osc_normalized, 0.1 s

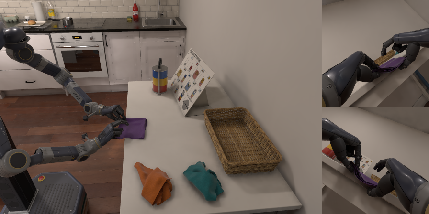R 597 -37 856, 85 40 -34, 31 15 94, 67, tips 15 6 125, 24 89 125, 7 88 125, -10 40 66, -22 39 59. L 587 43 854, 73 -43 -53, -46 27 -85, 0, tips 15 -37 126, 24 -51 126, 6 -52 127, -10 -43 56, -22 -42 51. Base. Camera 717 -952 1604, 7 83 -55, 100 -8 0

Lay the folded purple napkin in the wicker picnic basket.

[-0.007, -0.002, 0.004, -0.008, 0.031, 0.012, -0.22, 0.000, -0.013, 0.000, 0.000, -0.014, -0.001, 0.000, -0.017, 0.000, 0.000, 0.000, 0.013, 0.000, 0.000, 0.006, 0.000, 0.000, 0.000, 0.000, 0.000, 0.000, 1.00, 0.000, 0.000, 0.000, 0.000, 0.000, 0.000, 0.000, 0.000, 0.000, 0.000, 0.000, 0.000, 0.000, 0.000, 0.000, 0.000, 0.000, 0.000]
